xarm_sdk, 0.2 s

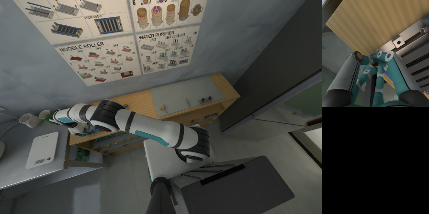R 409 621 848, 1 2 -100, -4 -100 -2, 13, tips 0 -12 141, 11 -10 143, 15 0 142, 8 15 141, -12 14 141. Base. Camera 5 168 1631, 49 -15 -86, -30 -96 0
arm.set_servo_cartesian([409.5, 621.2, 848.3, -179.1, -0.5, -2.3])
arm.set_gripper_position(72)
arm.move_thumb(0.0, -11.5, 141.4)
arm.move_index(10.9, -10.0, 142.7)
arm.move_middle(15.4, -0.2, 142.2)
arm.move_ring(8.4, 14.9, 141.4)
arm.move_little(-11.7, 14.3, 140.6)
base.move(0.0, 0.0, 0.0)

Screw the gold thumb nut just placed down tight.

arm.set_servo_cartesian([407.1, 619.2, 838.7, -180.2, 0.0, -3.0])
arm.set_gripper_position(0)
arm.move_thumb(0.0, -7.3, 139.9)
arm.move_index(2.2, -0.5, 136.5)
arm.move_middle(-0.8, -0.8, 136.8)
arm.move_ring(1.6, -1.7, 136.2)
arm.move_little(1.1, -1.1, 136.7)
base.move(0.1, 0.0, 0.0)
